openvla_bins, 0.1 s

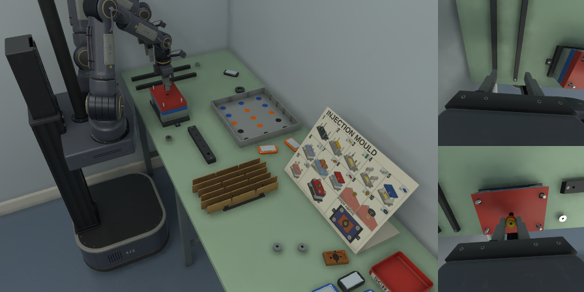R -237 -270 1662, 0 74 67, 41 61 -67, 23. L -345 -449 1835, 0 74 67, 41 61 -68, 60. Base. Camera 1058, 0 -74 -67

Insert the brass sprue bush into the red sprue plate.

128 130 130 128 128 128 1 128 128 128 128 128 128 139 128 128 128
